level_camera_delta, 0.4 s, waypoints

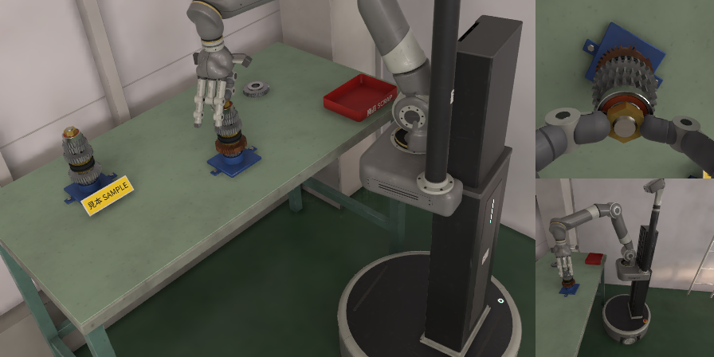R -225 891 1510, 0 100 0, -36 0 -93, 23, tips 0 -24 157, 30 103 172, 0 22 159, -30 107 171. Base. Camera 1094, -7 61 79, 99 11 0

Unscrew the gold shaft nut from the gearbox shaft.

R500497501500501500504t500497500i500500501m500502500r500502499 B500500500
